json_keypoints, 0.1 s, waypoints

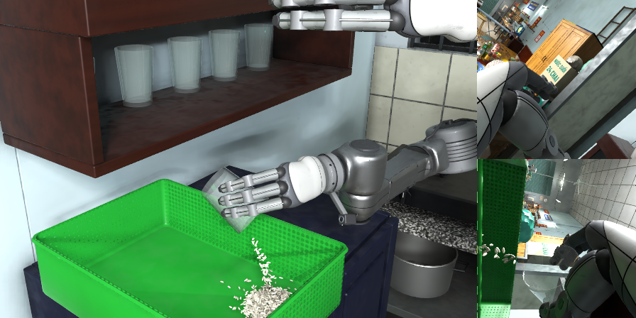R 635 406 173, 83 48 -28, -36 86 37, 56, tips 12 13 134, 26 84 136, 7 87 135, -11 85 132. L 442 524 504, 99 -2 -14, -4 -99 -13, 104, tips 9 10 133, 25 -112 135, 7 -113 135, -11 -113 131. Camera 202 975 539, 56 -74 -38, -80 -60 0
{"right": {"points": [534.9, 348.9, 207.4, 648.6, 373.4, 159.3, 620.9, 438.6, 187.3], "thumb": [12.5, 13.4, 133.9], "index": [25.8, 84.5, 135.5], "middle": [6.9, 87.0, 135.2], "ring": [-11.2, 84.8, 131.6]}, "left": {"points": [323.1, 526.8, 521.4, 439.4, 463.1, 496.1, 444.2, 585.7, 512.1], "thumb": [8.8, 9.9, 133.1], "index": [24.9, -112.5, 134.8], "middle": [6.5, -112.5, 135.3], "ring": [-11.4, -113.2, 131.3]}}

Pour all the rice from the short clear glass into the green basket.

{"right": {"points": [532.5, 345.0, 201.8, 645.4, 378.2, 163.0, 620.6, 430.4, 185.0], "thumb": [15.5, 45.3, 127.8], "index": [23.6, 66.3, 132.1], "middle": [6.5, 77.6, 133.2], "ring": [-11.2, 79.8, 130.4]}, "left": {"points": [323.1, 525.7, 521.8, 439.5, 462.0, 496.6, 444.3, 584.6, 512.7]}}
